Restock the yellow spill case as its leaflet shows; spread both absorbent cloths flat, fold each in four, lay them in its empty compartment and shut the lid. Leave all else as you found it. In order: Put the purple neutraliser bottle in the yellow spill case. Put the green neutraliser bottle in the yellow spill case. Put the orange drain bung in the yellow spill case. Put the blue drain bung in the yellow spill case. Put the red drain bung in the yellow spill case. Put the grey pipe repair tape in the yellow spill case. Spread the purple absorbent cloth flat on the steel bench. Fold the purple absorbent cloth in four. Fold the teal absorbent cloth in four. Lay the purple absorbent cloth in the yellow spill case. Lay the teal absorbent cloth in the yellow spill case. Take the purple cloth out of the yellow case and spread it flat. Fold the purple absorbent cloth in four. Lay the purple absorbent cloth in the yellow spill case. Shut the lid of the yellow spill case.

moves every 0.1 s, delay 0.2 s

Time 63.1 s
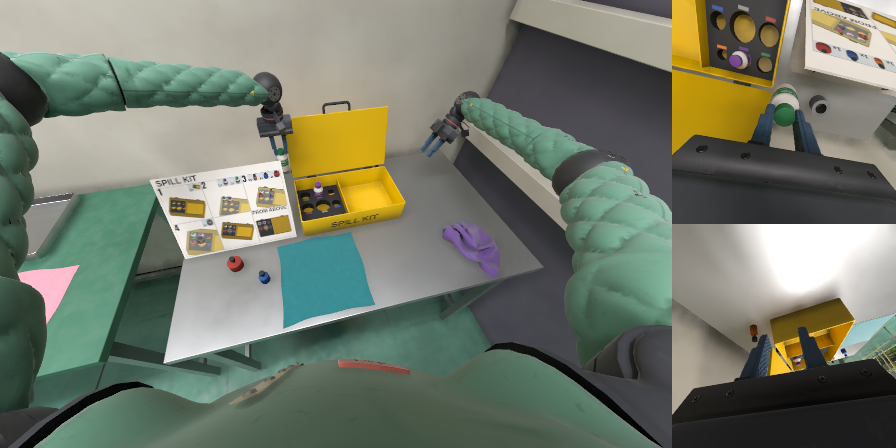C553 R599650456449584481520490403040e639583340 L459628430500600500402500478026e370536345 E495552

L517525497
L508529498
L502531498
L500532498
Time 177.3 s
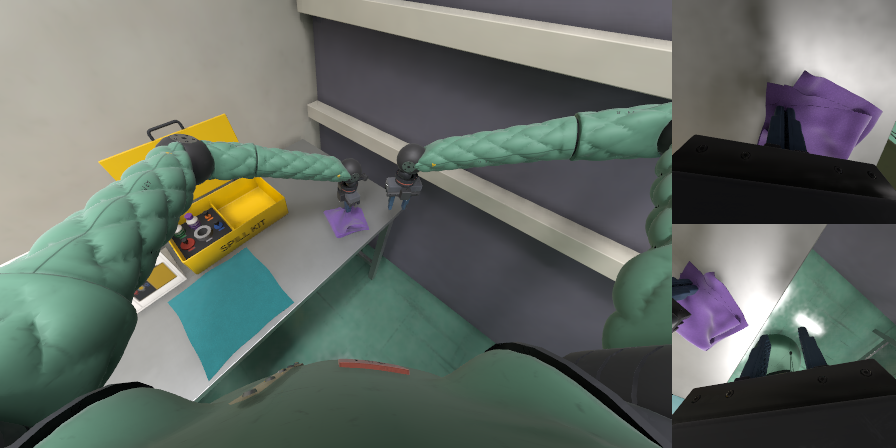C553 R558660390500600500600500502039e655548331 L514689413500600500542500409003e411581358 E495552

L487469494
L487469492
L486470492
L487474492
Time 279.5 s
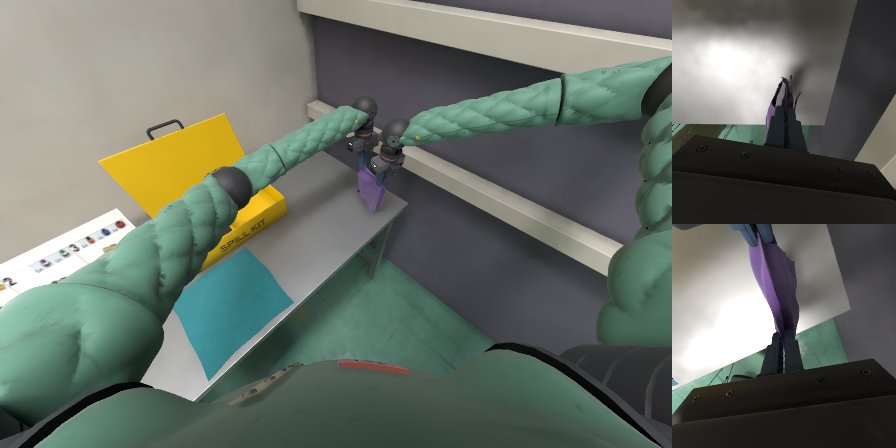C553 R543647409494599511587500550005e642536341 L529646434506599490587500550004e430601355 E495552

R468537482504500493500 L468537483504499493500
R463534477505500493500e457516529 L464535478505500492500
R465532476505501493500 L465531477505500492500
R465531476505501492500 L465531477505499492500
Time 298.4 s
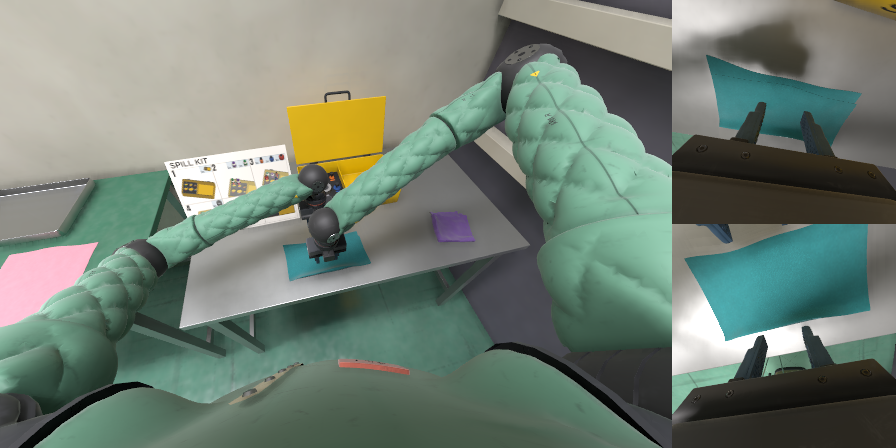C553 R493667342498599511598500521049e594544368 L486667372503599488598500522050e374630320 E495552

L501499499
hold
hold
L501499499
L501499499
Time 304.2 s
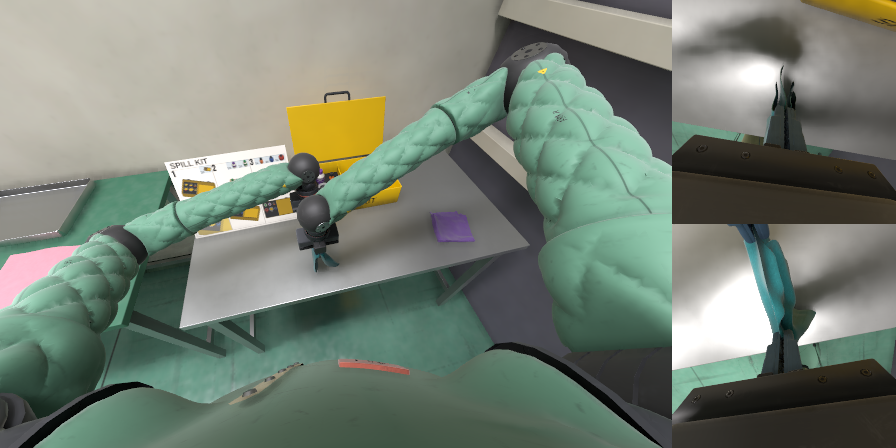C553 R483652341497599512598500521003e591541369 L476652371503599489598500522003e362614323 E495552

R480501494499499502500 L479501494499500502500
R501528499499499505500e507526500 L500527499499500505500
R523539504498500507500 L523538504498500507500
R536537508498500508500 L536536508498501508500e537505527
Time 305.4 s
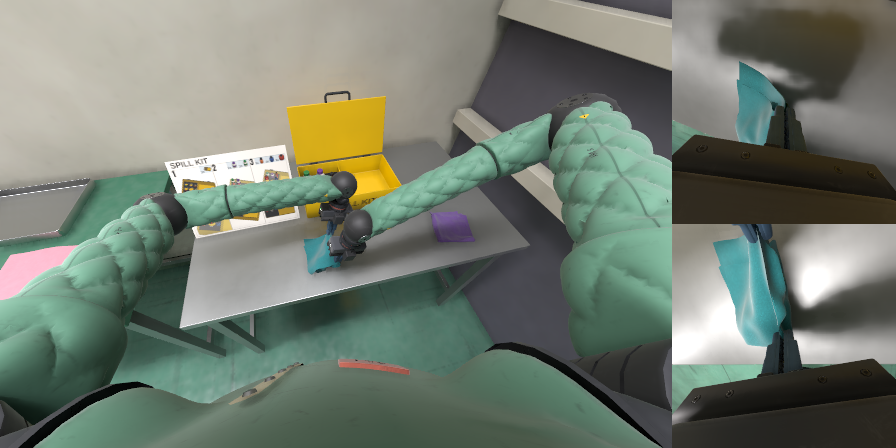C553 R505679346469595505593529523003e630563352 L499679375474595482594529519003e395608345 E495552

R519512504499500506500e524509481 L519512504499500506500e537497512
R515510503499500505500e521509483 L516510503499500505500e535489515
R509505501e513507489 L509505502e523491510
R504502499e504504496
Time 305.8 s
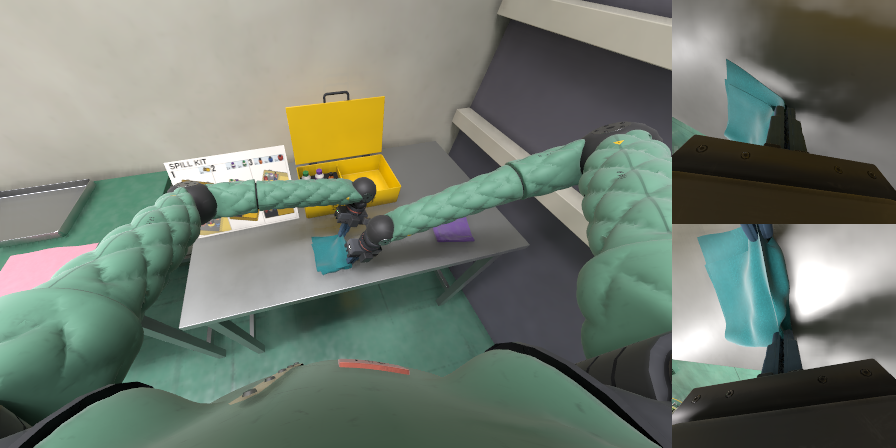C553 R514685349460591503590539522003e643569341 L508685378465591480590539518003e409605350 E495552

hold
hold
hold
hold
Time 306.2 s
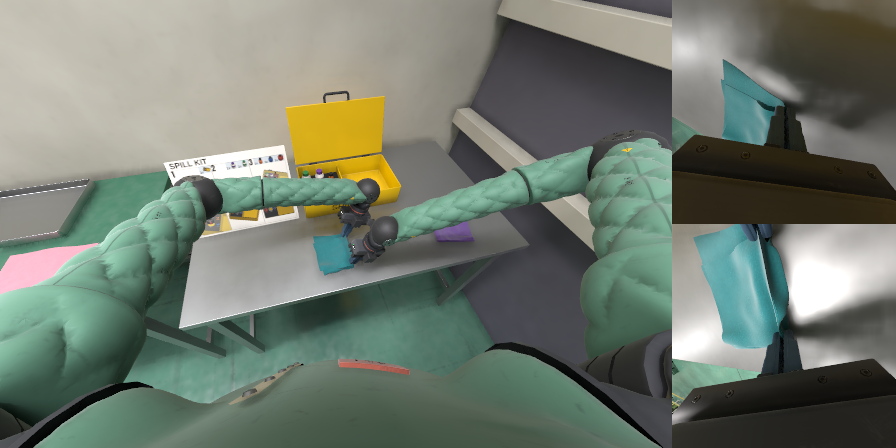C553 R515686349460591504590539522003e644571340 L508686378465592480591538518003e410604351 E495552

hold
R499499498 L499498499
R498499498 L498498499
hold
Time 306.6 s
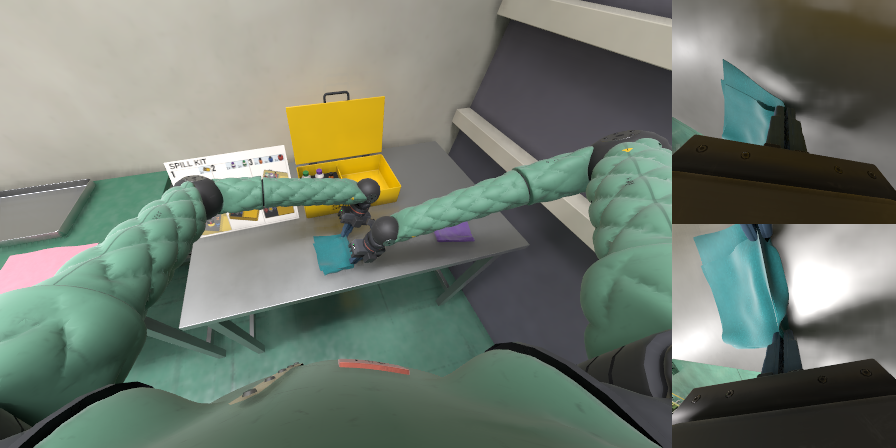C553 R515686349460591504590539522003e644571339 L508686378465592480590538518003e410604351 E495552

hold
hold
R499499499500499500517 L499499499500501500517
hold
hold
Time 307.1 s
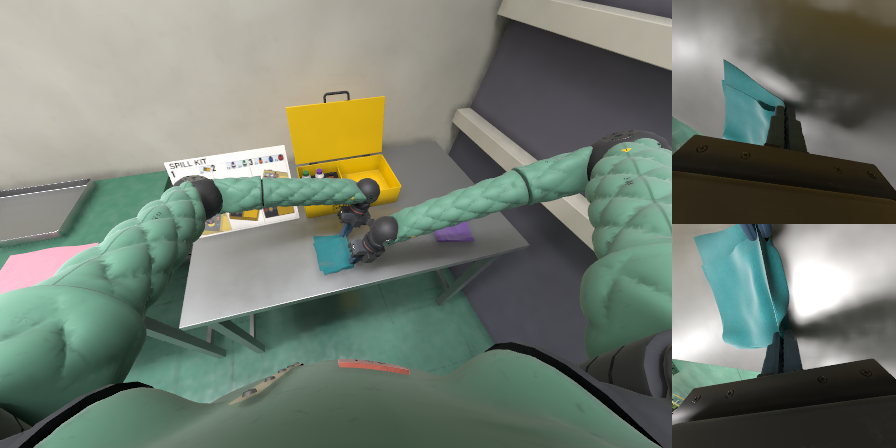C553 R515686349460591503589539523009e644571340 L508686378465592480591538518003e410604351 E495552

hold
hold
L500498499
R505493499 L505493501
R516483500 L514483504e518491508
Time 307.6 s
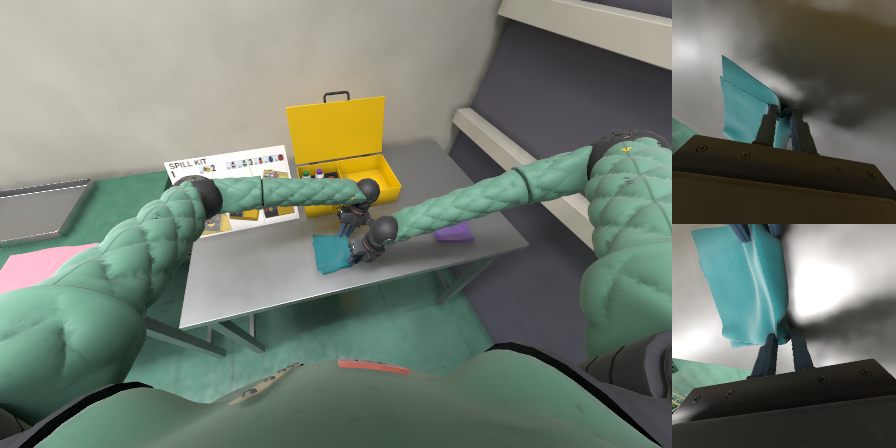C553 R515686349460591503589539523020e644570340 L508686378465592480591539517020e410604351 E495552

R525472503499501498503e524481482 L517472505501500499503e516481511
R531465507498503496500e527481477 L511464502503500497500e502480508
R534464512498504493508e523476480 L498462496504500494508e483484502
R537469516498505491500e518473484 L485464491505500492500
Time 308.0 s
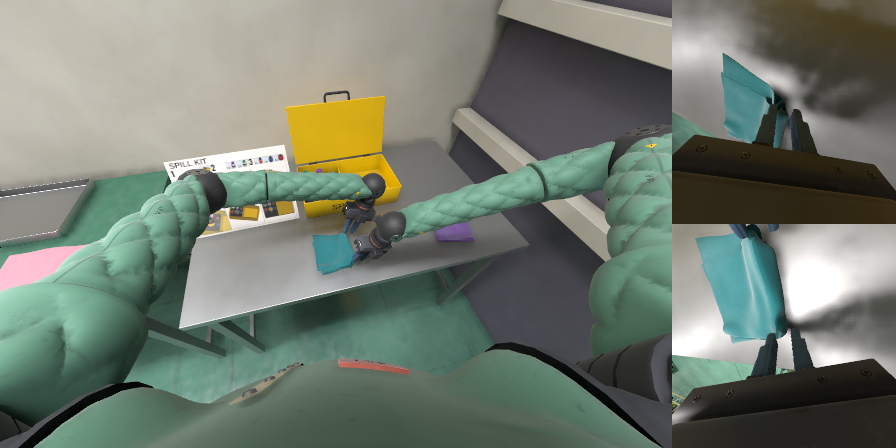C553 R524676350462592503591537520023e653564332 L513676379467593482591536518023e413597354 E495552

R541477520498505490504 L476469488505499491504
R544486523498505491500 L474476486504500492500
R549492525498505491503 L474479484503500493503
R549495524498504492500e517500479 L476481484503500494500
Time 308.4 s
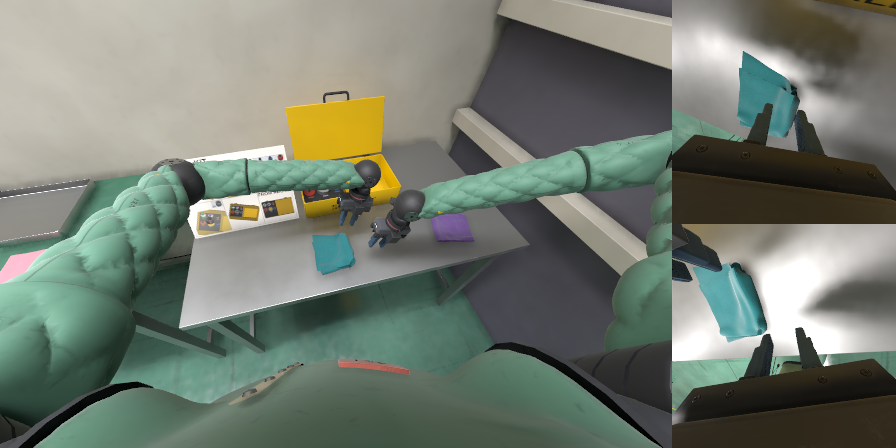C552 R540666358473596502595527514032e662554323 L507664376477597488595525520032e396592352 E495552

R551497525499504492503e515504480 L474483484503500494503
R550498524499504492500e512501484 L474484484503500494500
R547498523499504493503e509497488 L473484485503500494503
R547498524499504493500e506495492 L473484485503500494500
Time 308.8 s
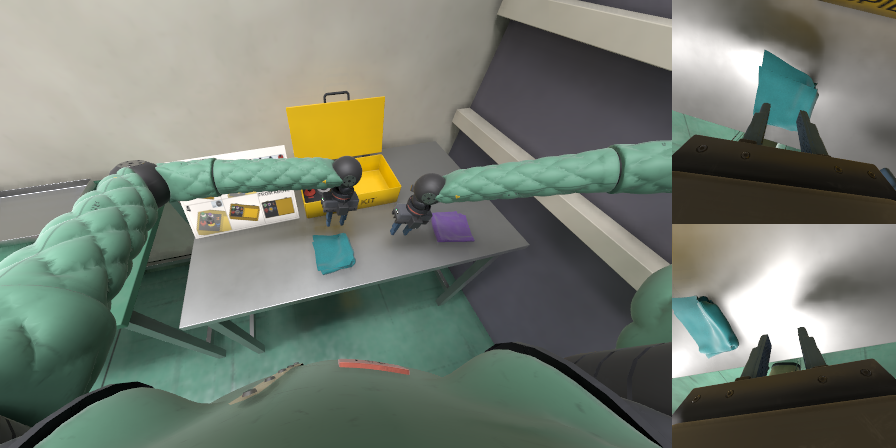C552 R561665368483599501598517507038e670553313 L496657370486599493597515521038e379590346 E495552

R548500525500503493503 L472485484503500495503
R549501525500503493500 L473484484503500495500
R547501523500503494500 L475484485502500495500
R548502524500503494500e502499499 L474483485502500496500
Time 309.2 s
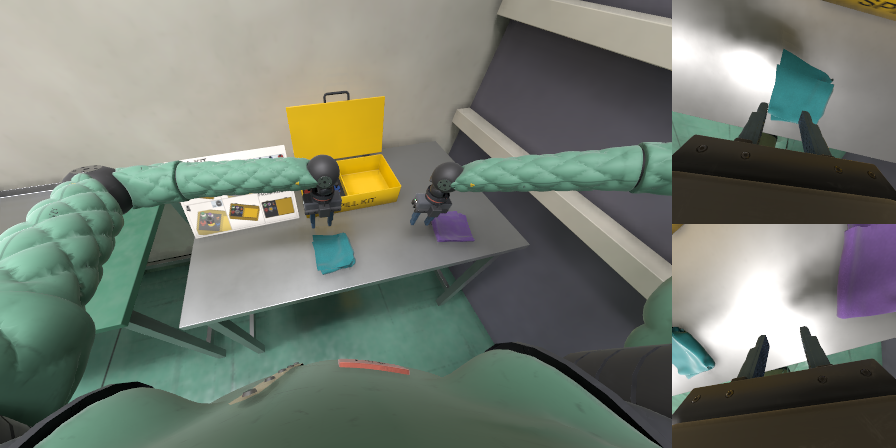C552 R582665378493600500600507502044e674552307 L485650364494600498598506521044e364587338 E495552

R543504521500503495500e499500502 L477485486501500497500
R534506517e498501504 L481486489
R521506510500500499505 L488490493500500500505
R510503505 L494494496
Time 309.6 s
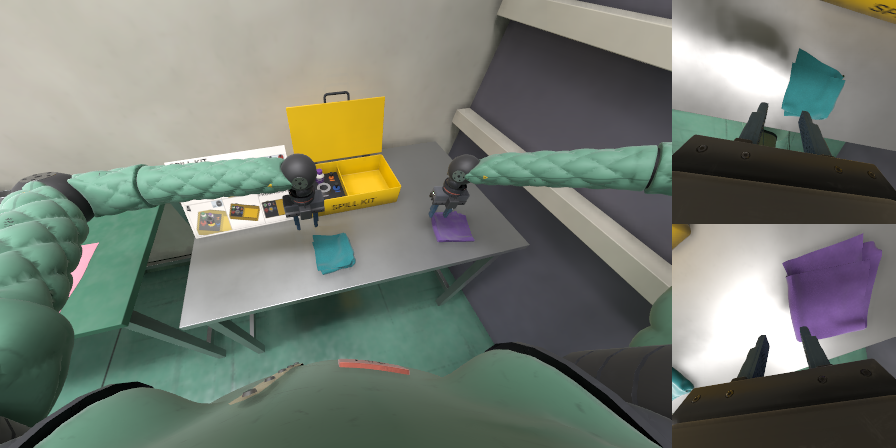C552 R602667388500600500600500497044e676551304 L475644359500600500598500521044e352584330 E495552

hold
R499498499501500500496 L499499499500500500497
hold
hold
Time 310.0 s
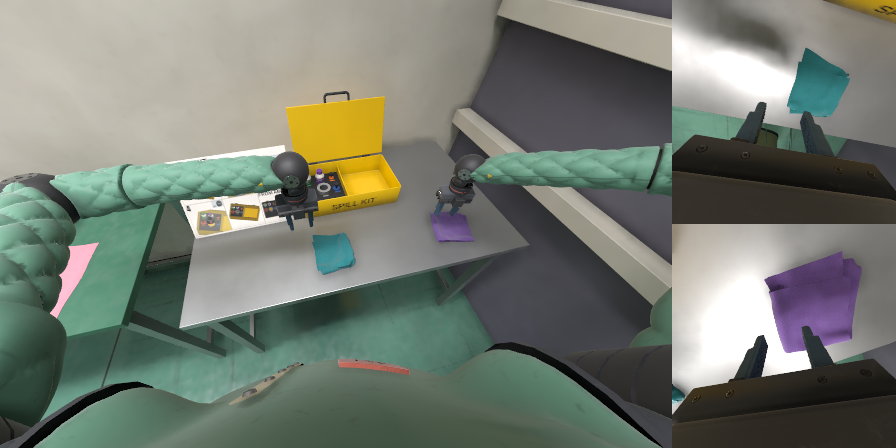C552 R606669390500600500600500498049e676552303 L473642358500600500598500521049e350584329 E495552

hold
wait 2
R499498499
hold
R498497500
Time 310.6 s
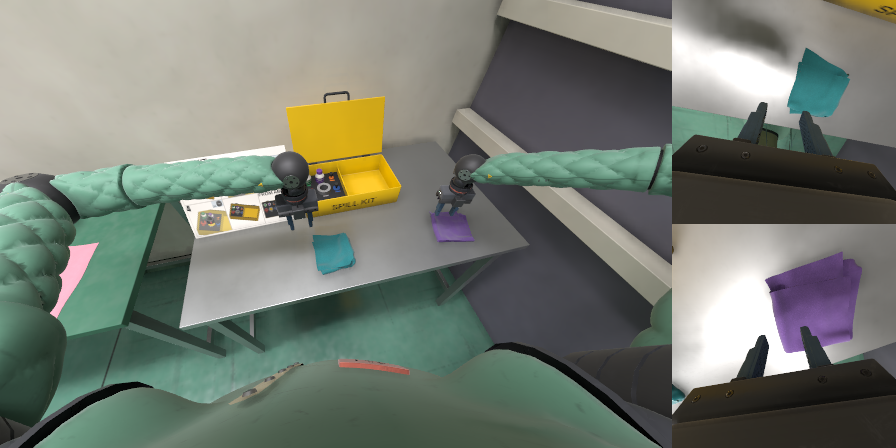C552 R606669390500600500600500498046e676552303 L473642358500600500598500521046e350583329 E495552

hold
R499498499
hold
R499501499
R498513500500502498500
R497526500500504496500
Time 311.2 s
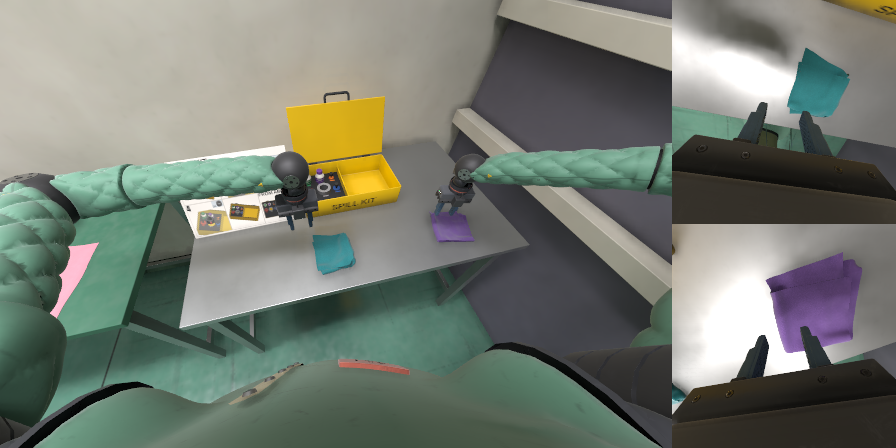C552 R605669390500600500600500498046e676552304 L473642358500600500598500521046e350584329 E495552

R496533501499504495500e485519523
R496532501500503495500e486522520
R498525499500502497500
R498516498
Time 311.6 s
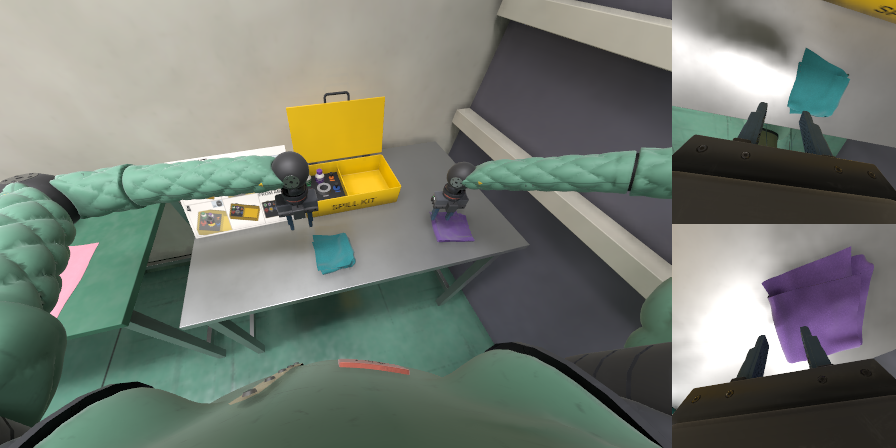C552 R604682391506600499600494493046e672559310 L473643358500600500598500521046e351584329 E495552

R499511499
R500510498501500500491
R502505499500500499500
R504501499500500498483
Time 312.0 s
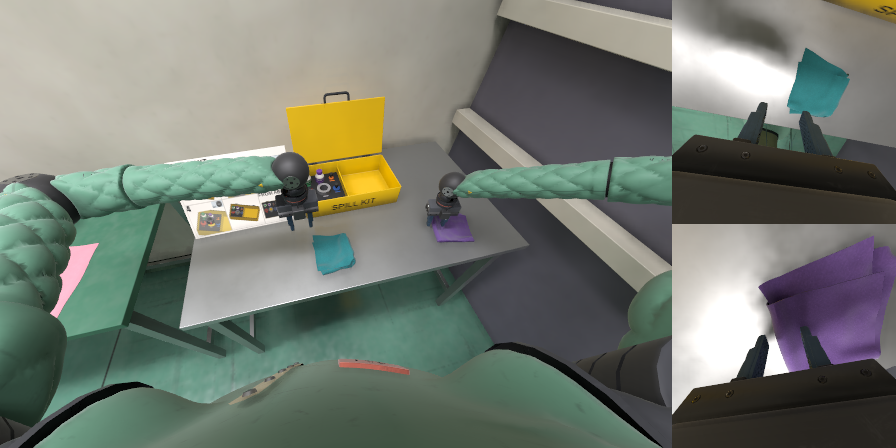C552 R604688391507600499599493492046e670562313 L473643358500600500598500521046e350584329 E495552

R504499499500500497500
R504499498500500497490
R505498499500500496500
R505499499500500496492
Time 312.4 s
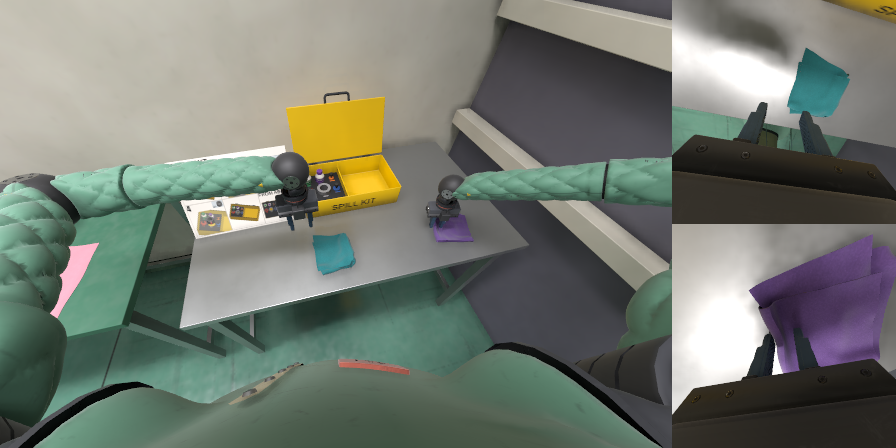C552 R606689391510599499599490492018e670562313 L473643358500600500598500521046e351584329 E495552

R504498499500500497500
R505498498500500499494
R505498498500500500494
R505498499500500500495
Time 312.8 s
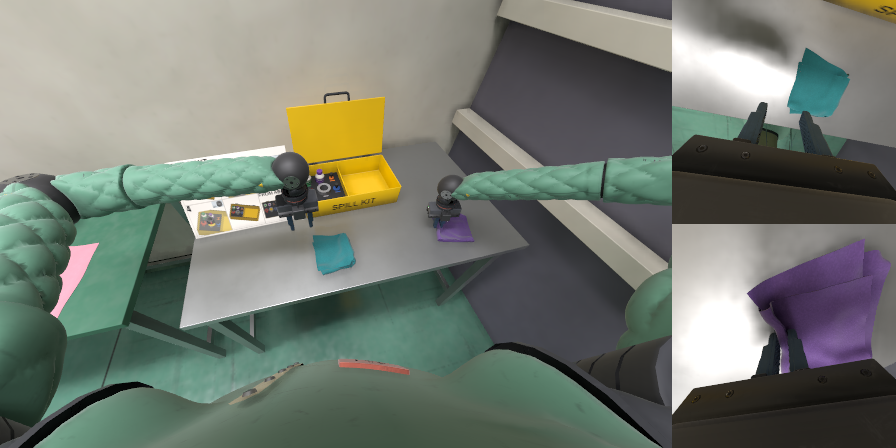C552 R609689391514599499599486492011e670561313 L473643358500600500598500521046e351584329 E495552

R502498499500500500495
R500498499500500500495
hold
hold
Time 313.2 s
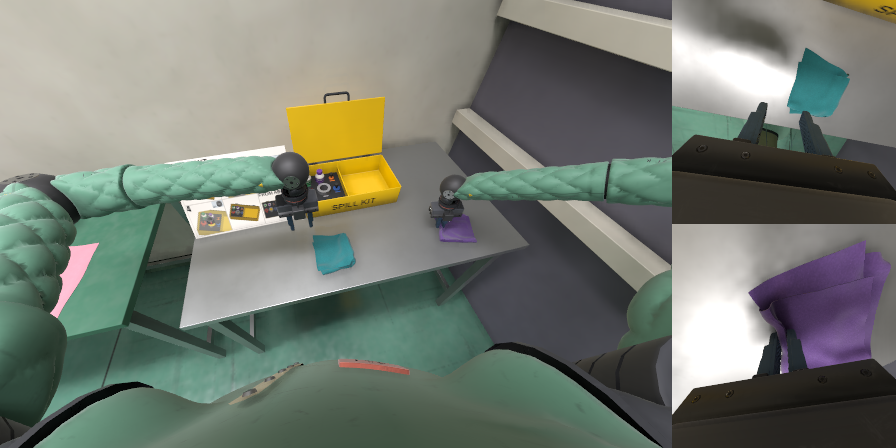C552 R610689390514599499599486492010e670561313 L473643358500600500598500521046e351584329 E495552

hold
R500495499
R504483498
R509468498e507488491
R513455498e511484485
R514448498e510484485
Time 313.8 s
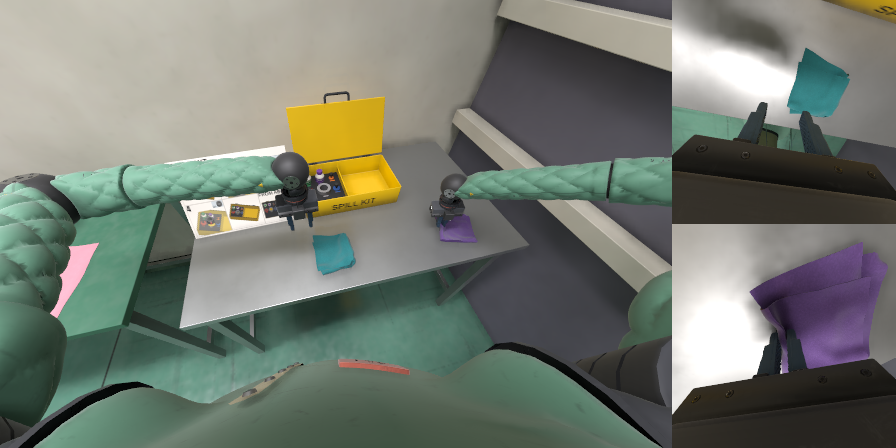C553 R612683390514599499599486492010e673559309 L473643358500600500598500521046e351584328 E495552

R511445498
R507443500
R504444502
R500444503e502486495 Le503501502
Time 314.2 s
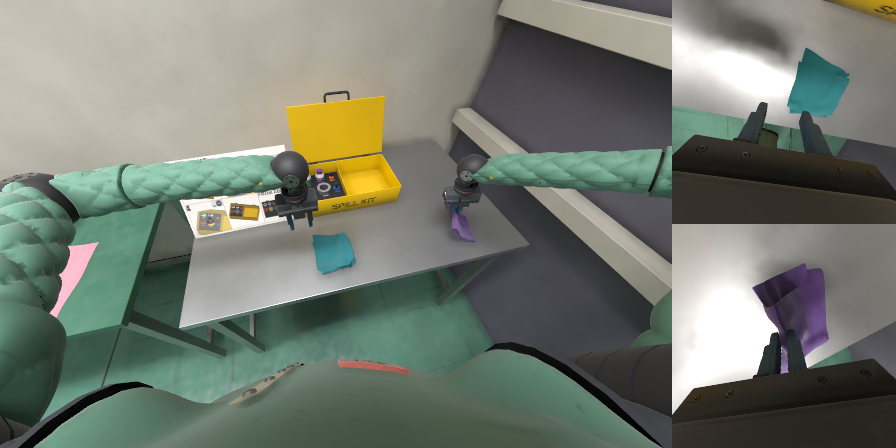C552 R617660390514599499599486492010e678551299 L473642358500600500598500521046e350583329 E495552

R496444506e499485501
R490445508e496485507
R481453516500498500500
R472462524500497501500
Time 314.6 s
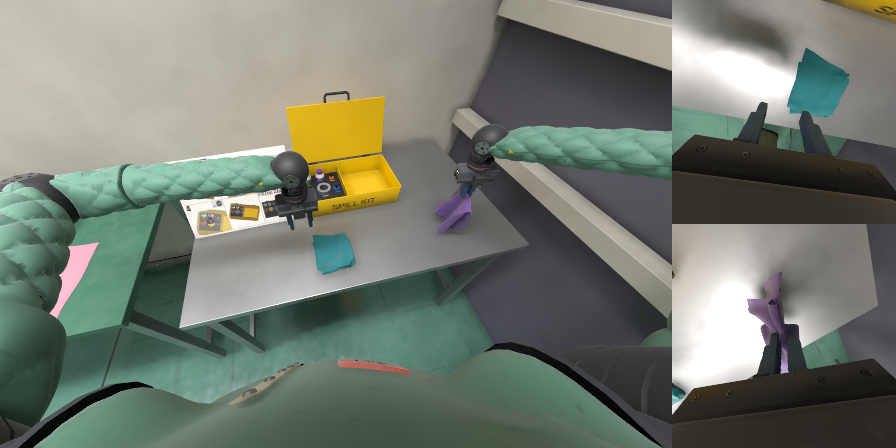C552 R616639393514599499599486492010e680545295 L473642358500600500598500521046e350583329 E495552

R464472531499496502500
R460480535499495502500
R458487536500494502500e468491547
R458491536500494503500e465493547
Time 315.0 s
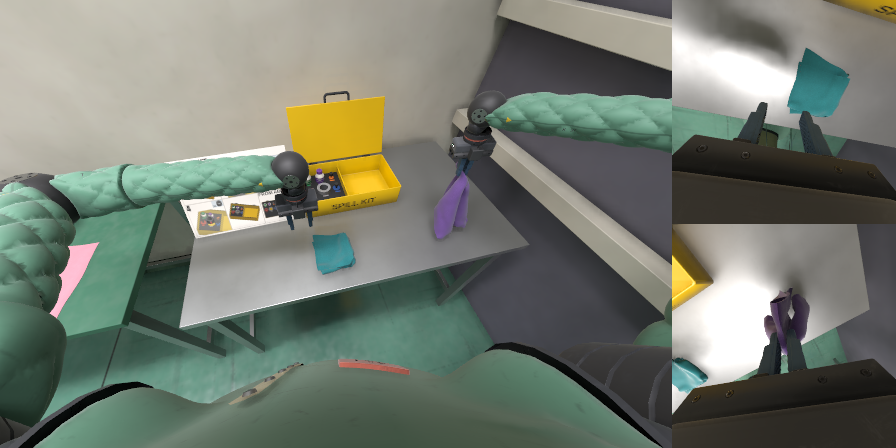C552 R602625406511599498599489498010e672540309 L473642358500600500598500521046e350583329 E495552

R458495536500494503500e463496546
R458499535500495503500e461499545
R458500535501495503500
R457500536501494503500
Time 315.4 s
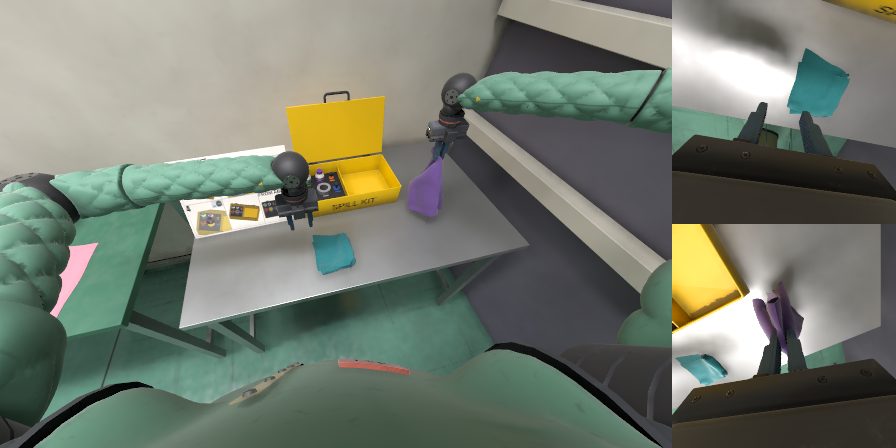C553 R585623422507600498600493506010e659537326 L473642357500600500598500521046e351583329 E495552

R457501537501494502500
R457502537501494502500
R459501536501495503500
R461500533501495503500e453510535
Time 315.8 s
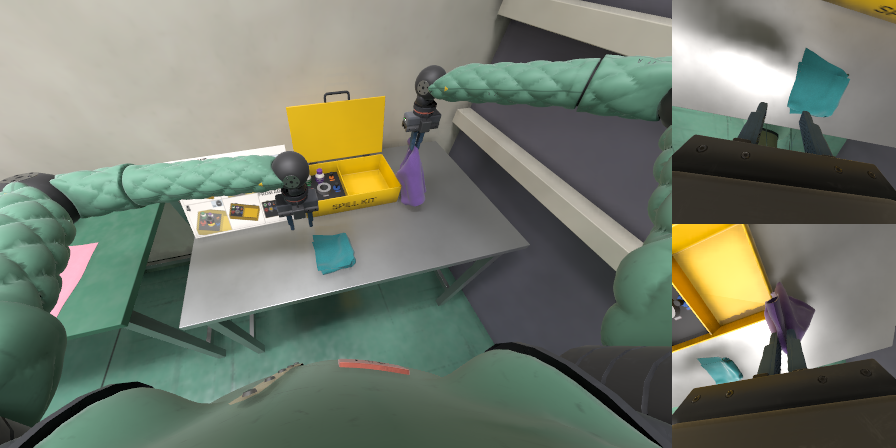C553 R568625438504600499599496515010e643539342 L473642357500600500598500521046e351583328 E495552

R466500528501495502500e456508530
R472499523501496502500e462508524
R485500512
R495498503
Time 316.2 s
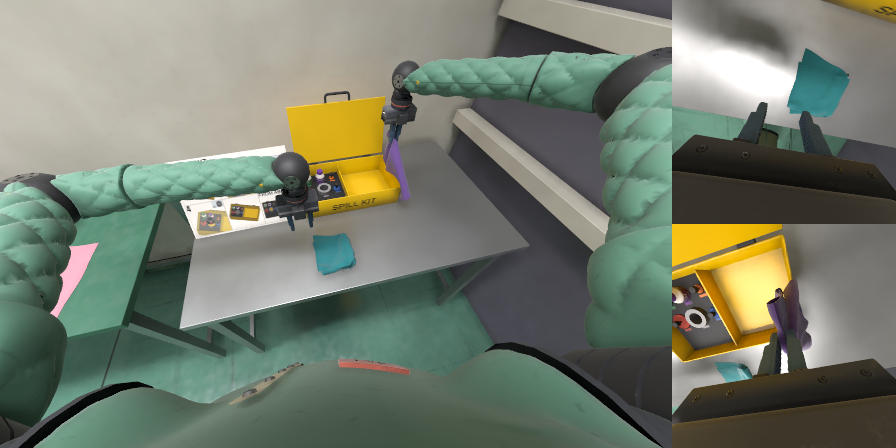C553 R554626451500600500598500521010e629541352 L474643357500600500598500521046e352583328 E495552

hold
hold
R500498499
hold
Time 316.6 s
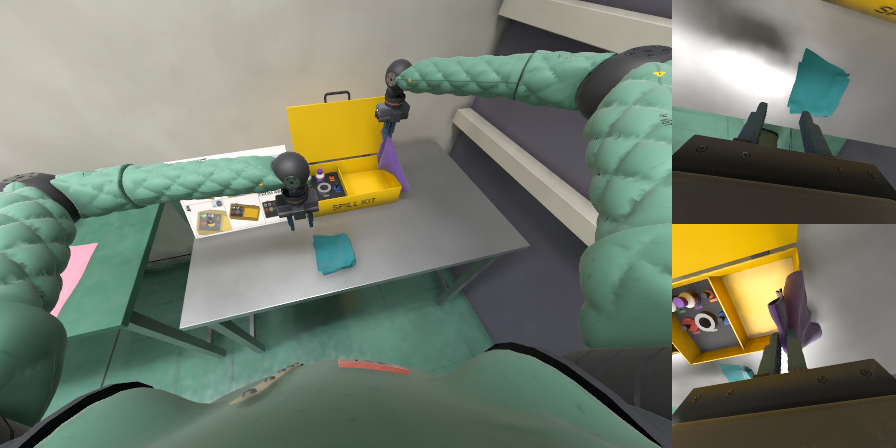C553 R553626452500600500598500522010e628541353 L474642357500600500598500521046e351583328 E495552

hold
hold
hold
R500512499
